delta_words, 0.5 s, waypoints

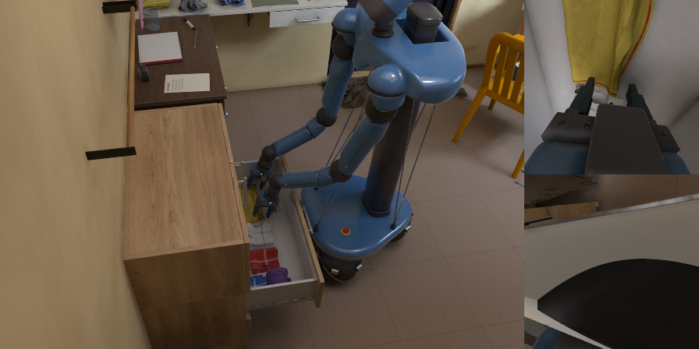R -21 1783 1707, -31 95 -5, 93 31 17, 60. L 11 1784 1520, -31 95 -6, 93 32 17, 60. Base. Camera 2124, 1 71 71, 100 -1 0

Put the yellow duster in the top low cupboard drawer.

R right 9 up 12 away 1 tipaway 1 tipright 7 open 1 L right 10 up 12 away 2 tipaway 1 tipright 7 open 1 B500500500
